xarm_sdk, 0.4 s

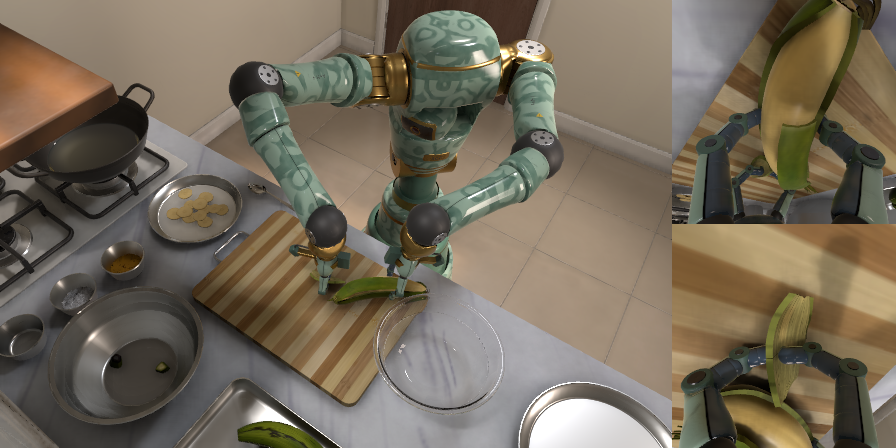R 369 -295 16, -6 3 -100, -93 37 7, 2, tips 0 -11 84, 0 2 82. L 407 -186 38, -4 -23 -97, 99 -13 -1, 30, tips 0 23 96, 0 -18 97. Camera 901 -386 812, -64 12 -76, 17 99 2
right.set_servo_cartesian([368.9, -295.4, 16.5, 176.0, 0.2, -111.9])
right.set_gripper_position(18)
right.move_thumb(0.0, -11.0, 84.1)
right.move_index(0.0, 1.7, 82.1)
left.set_servo_cartesian([406.9, -185.7, 38.1, -179.6, 13.6, 82.6])
left.set_gripper_position(307)
left.move_thumb(0.0, 23.4, 95.9)
left.move_index(0.0, -17.6, 97.2)

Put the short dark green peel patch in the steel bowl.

right.set_servo_cartesian([374.0, -313.3, 60.7, 180.4, -2.4, -109.0])
right.set_gripper_position(0)
right.move_thumb(0.0, -3.9, 79.9)
right.move_index(0.0, -3.0, 83.0)
left.set_servo_cartesian([407.0, -185.7, 38.1, -179.7, 13.7, 82.6])
left.set_gripper_position(151)
left.move_thumb(0.0, -4.4, 84.0)
left.move_index(0.0, 21.5, 66.2)
